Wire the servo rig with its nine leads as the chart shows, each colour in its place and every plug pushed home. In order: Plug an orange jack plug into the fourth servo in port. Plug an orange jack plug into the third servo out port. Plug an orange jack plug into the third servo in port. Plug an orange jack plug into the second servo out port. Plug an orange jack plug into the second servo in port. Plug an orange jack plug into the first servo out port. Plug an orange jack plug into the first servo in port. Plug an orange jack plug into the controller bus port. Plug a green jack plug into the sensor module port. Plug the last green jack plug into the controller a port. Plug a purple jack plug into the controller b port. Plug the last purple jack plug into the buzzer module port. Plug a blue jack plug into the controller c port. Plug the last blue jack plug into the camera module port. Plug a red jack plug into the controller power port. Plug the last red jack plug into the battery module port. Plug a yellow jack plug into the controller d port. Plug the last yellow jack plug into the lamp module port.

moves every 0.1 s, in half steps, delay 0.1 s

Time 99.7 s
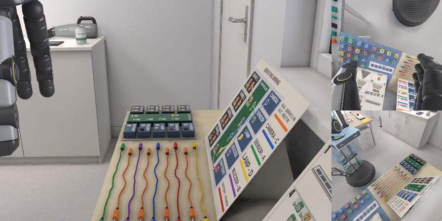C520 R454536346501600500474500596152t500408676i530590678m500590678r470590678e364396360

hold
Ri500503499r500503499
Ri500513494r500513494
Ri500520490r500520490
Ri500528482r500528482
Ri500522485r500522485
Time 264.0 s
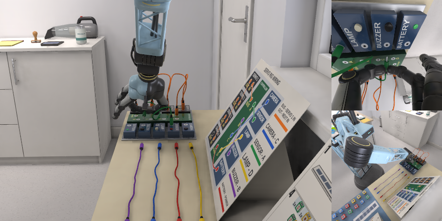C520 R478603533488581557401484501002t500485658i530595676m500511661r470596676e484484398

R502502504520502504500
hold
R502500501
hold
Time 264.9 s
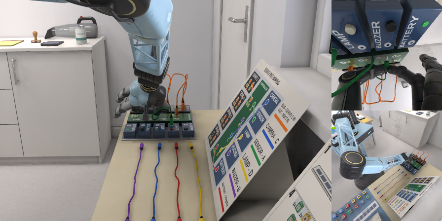C520 R478603534486571569402481500002t500485658i530597675m500511661r470598675e481498387

Ri500517488r500516488
Ri500514490r500515488
Ri500511491r500510492
Ri500506494r500505495
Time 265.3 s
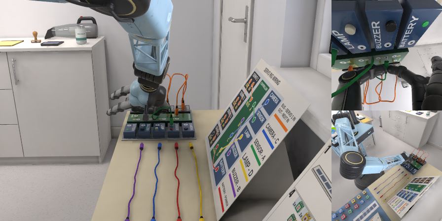C520 R478603534486571569402481500002t500485658i530620661m500511661r470621660e481498387

hold
hold
R499514489493500499500
R501526477489500498500
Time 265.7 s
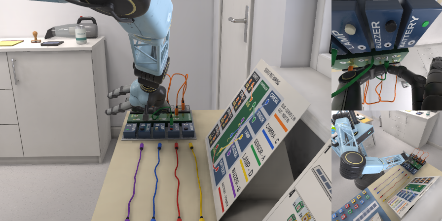C520 R478603534486571569402481500002t500485658i530621660m500511661r470625655e481498387

R501518477483500496500
R503502479477498496500
R500496482468494494500
R498492477460494491500e511412581
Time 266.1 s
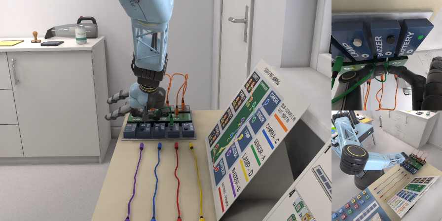C520 R478606530488579561401483502002t500485658i530621660m500511661r470626655e483488393

R498492472455494490500e508408589
R499494470455494490500e502416592
R501496474460496491500e499434587
R497494482465498491500e497452577
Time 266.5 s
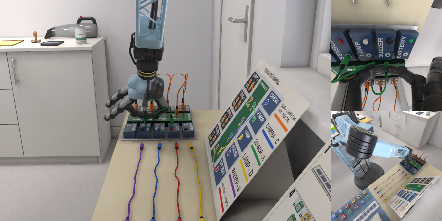C520 R478606525491593536401490501003t500485658i530621660m500511662r470626655e485470411

R498478490478498494500e495460546
R500460500493498496500
R510432504505498494500
R522420508512496492500
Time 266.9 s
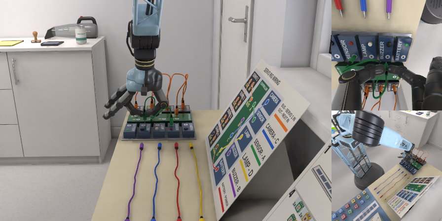C520 R478602523495598521400494501003t500485658i530621660m500511662r470626655e484461420

R554438520511486494500
R587472531505476497500
R606496537503472500500
R602508536502474501500
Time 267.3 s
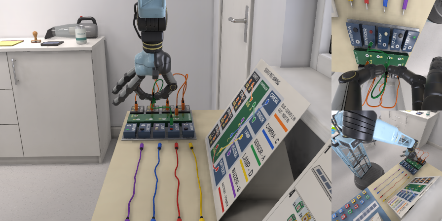C520 R488589526497596527400499491003t500485658i530621660m500511662r470626655e483457414

R574528525500482500500
R543548514500490497500
R519552506e508548509
R507544501e505534504
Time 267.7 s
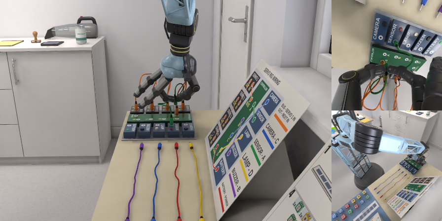C520 R505596532492596526403498477003t500485658i530621660m500511662r470626655e486474417

R500528500501500498500e502516501
hold
hold
hold
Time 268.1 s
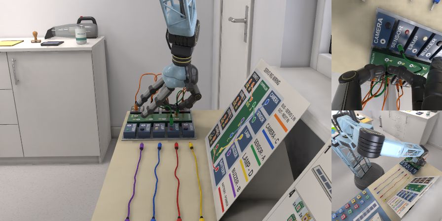C520 R505601532493596526403499476003t500485658i530621660m500511662r470626655e487477417

hold
R500502500503500503500
R500504497503500505500
R500508497505500507500
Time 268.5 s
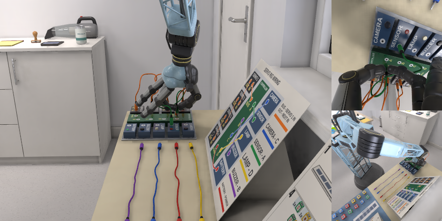C520 R505601532492596528403498477003t500485658i530621660m500511662r470626655e487477417

R500508500505500507500
R500508500503500505500
R500508500502500504500
R500510500
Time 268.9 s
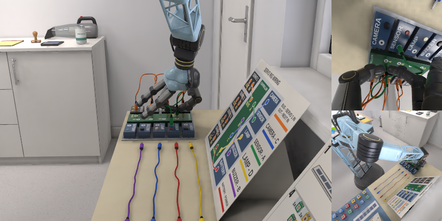C520 R505603532487595530403495476003t500485658i530621660m500511662r470626655e487482414

R500508500502500501500
R500506500
hold
hold
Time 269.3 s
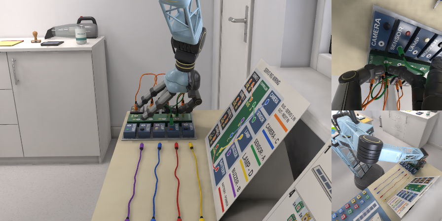C520 R505604532487594531403494476003t500485658i530621660m500511662r470626655e487484414

hold
Rt500510494i500503497m500483490
Rt500501500i500501500m500499500
Rt500499500m500501500
Ri500501499
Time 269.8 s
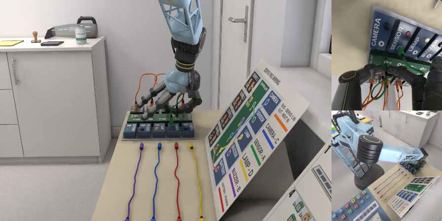C520 R505604532487594531403494476003t500485658i530620661m500511662r470626655e487484414

Rt500498500i500499501
Rt500498500i500497503m500502500
Rt500495500i500499501m500505500
Ri500503498m500506499r500499501
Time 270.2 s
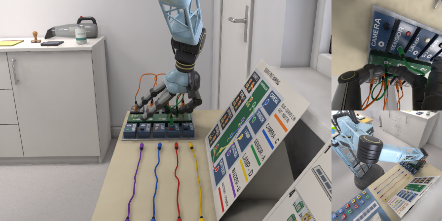C520 R505604532487594531403494476006t500483658i530619662m500513662r470626655e487484414

Rt500498500i500505496
Rm500502499
Ri500503497m500500499r500499501
hold
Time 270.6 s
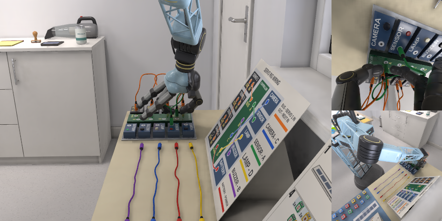C520 R505604532487594531403494476014t500480658i530623659m500518661r470625656e487484414

Ri500503497r500500501
hold
hold
R498496506
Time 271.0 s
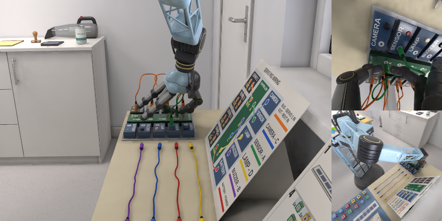C520 R505604532487594531403494476014t500480658i530622660m500517660r470626656e487484414

R494490510501500498500i500504496
R494488513500500497500
R495490512500500497500
hold
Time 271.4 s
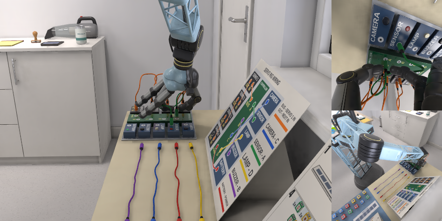C520 R504602534488594531403495476014t500480658i530622659m500517660r470625657e487483415

hold
hold
Rt500504500i500503497m500496500
Rt500505500m500495500
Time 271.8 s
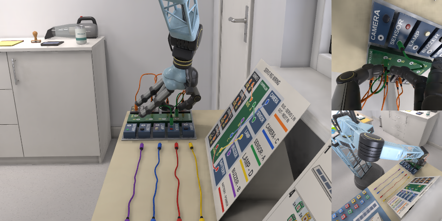C520 R504602534488594531403495476013t500480658i530622659m500517660r470625657e487482416

Rt500505500m500495500
Rt500505500i500503497m500495500
Rt500499499m500499499
Rt500505495i500502499m500489493r500498502
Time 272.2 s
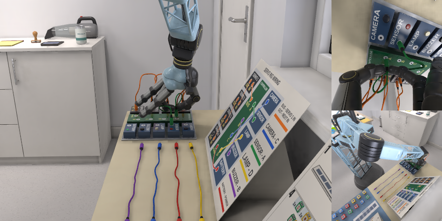C520 R504602535488594531403495476005t500485659i530621660m500513661r470625657e487482416

Rt500512491i500498501m500478485r500494505
Rt500518488i500494504m500472480r500491508
Ri500492506r500492507
Rt500516490i500492506m500475484r500492506
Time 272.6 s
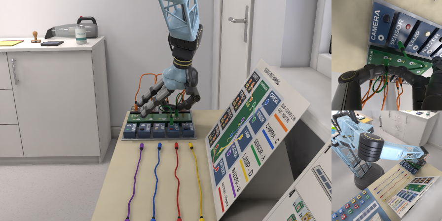C520 R504602534488594531403496476004t500484658i530617663m500512660r470618662e487482416

Rt500513492i500492505m500480487r500492506
Rt500511494i500492505m500483490r500491506
Rt500514492i500492505m500480487r500496502
Ri500514490r500507495
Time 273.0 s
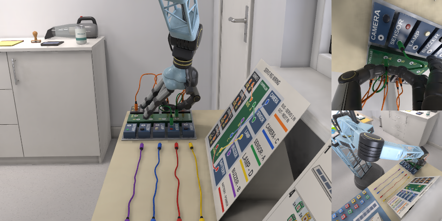C520 R504602534488594531403496476004t500484658i530608669m500511660r470606672e487482416

Ri500516488r500507495
Ri500516488r500507495
Ri500509492r500507495
Rr500507495
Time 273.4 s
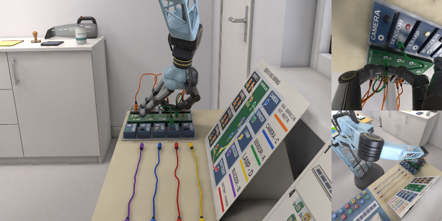C520 R504602534488594531403496476004t500484658i530622659m500511660r470607671e487482416

hold
Rr500507495
hold
hold
hold
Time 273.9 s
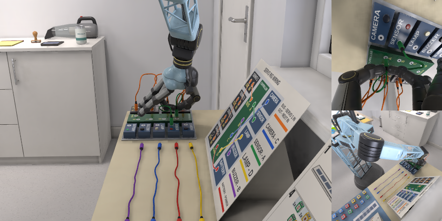C520 R504602534488594531403496476004t500484658i530626655m500511660r470614666e487482416

R500502497
R501504496
R501508496
R500512497
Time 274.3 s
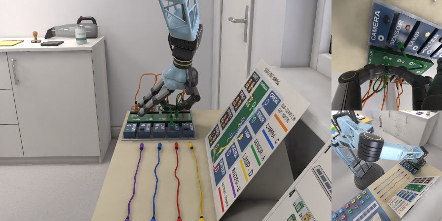C520 R504602534488594531403496476004t500484658i530626655m500511660r470616665e487482415

R500514500
R500516500
R500518500
R498520499
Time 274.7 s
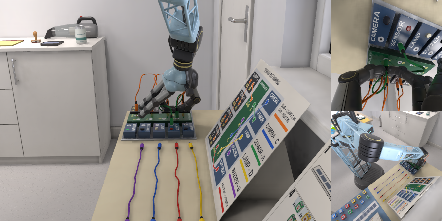C520 R504604534488594531403496476004t500484658i530626655m500511660r470616665e487483416

hold
hold
R500512497t500507496m500489494r500503497
R500510497t500500501m500499500r500501500
R500506497t500499500m500500501r500501500
